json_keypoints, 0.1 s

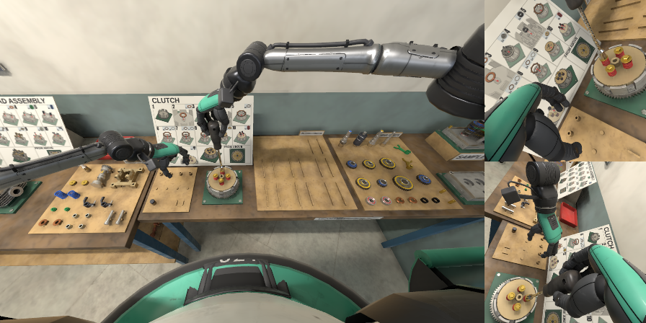R 449 57 277, 0 -1 -100, 38 93 -1, 25, tips 16 28 124, 21 68 126, 4 67 125, -12 62 122, -28 64 110. L 446 217 114, -2 0 -100, -80 60 1, 60, tips 15 -9 124, 23 -84 126, 6 -84 125, -10 -41 66, -21 -39 59. Base. Head -3 51. Camera 79 -3 596, 62 -3 -78, -5 -100 0
{"right": {"points": [449.6, 58.6, 397.2, 440.5, 36.5, 277.5, 457.5, 78.3, 277.0], "thumb": [15.7, 27.7, 123.9], "index": [21.3, 68.5, 125.6], "middle": [3.8, 67.3, 125.1], "ring": [-12.1, 62.1, 121.7], "little": [-27.8, 63.9, 109.6]}, "left": {"points": [447.5, 217.3, 233.5, 413.7, 240.7, 113.9, 477.7, 192.7, 113.2], "thumb": [14.9, -9.2, 124.4], "index": [23.2, -84.3, 125.8], "middle": [6.4, -84.1, 125.0], "ring": [-9.6, -40.5, 65.6], "little": [-21.5, -38.6, 59.4]}, "base": [0.0, 0.0, 0.000], "head": [-0.051, 0.888]}

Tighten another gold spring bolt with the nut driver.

{"right": {"points": [450.3, 58.3, 395.9, 438.7, 45.3, 276.2, 459.5, 67.5, 275.6], "thumb": [17.5, 43.8, 118.9], "index": [20.9, 56.3, 122.4], "middle": [4.7, 61.3, 123.1], "ring": [-12.1, 62.0, 121.7]}, "left": {"points": [447.8, 216.5, 233.5, 414.0, 240.0, 113.9, 478.0, 192.0, 113.1], "thumb": [15.0, -8.8, 124.3], "index": [23.2, -84.4, 125.7], "middle": [6.4, -83.9, 125.1], "ring": [-9.6, -40.3, 65.8], "little": [-21.4, -39.1, 59.2]}, "base": [0.1, 0.0, 0.000], "head": [-0.053, 0.886]}
